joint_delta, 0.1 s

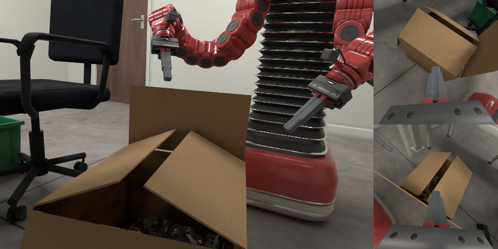R joints 34 9 28 29 100 -32 144, 536 -309 506, 52 42 -75, 64 -77 2, 0. L joints -6 4 27 28 -98 26 -5, 567 40 418, 36 -58 -73, -63 -73 27, 0. Torso joints 242. Camera 1187 50 540, -89 -39 -23, -42 91 7

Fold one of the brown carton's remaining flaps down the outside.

R471503501496486495518501 L501500500500500500500500
